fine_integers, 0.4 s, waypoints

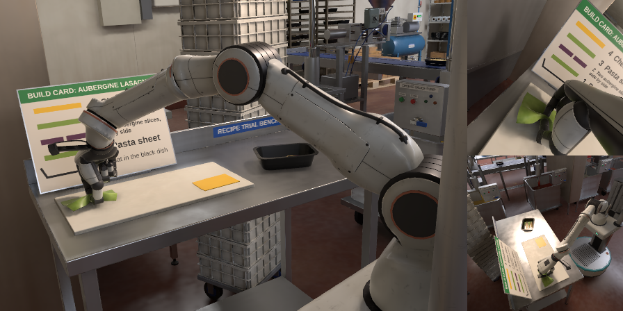R 877 197 909, 4 -2 -100, 98 -19 4, 0, tips 25 53 153, 27 76 155, 9 63 89, -14 60 80, -31 60 72. Camera -246 625 1387, 74 -60 -31, -64 -76 -5
87718,19665,90911,23945,19729,299,0,2480,5328,15332,2651,7637,15489,894,6350,8906,-1448,6007,7977,-3126,5953,7234

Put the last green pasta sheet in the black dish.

87718,19636,93019,23957,19729,240,0,2536,5664,15207,2744,7339,15361,892,6355,8895,-1480,6034,7975,-3048,5892,7222
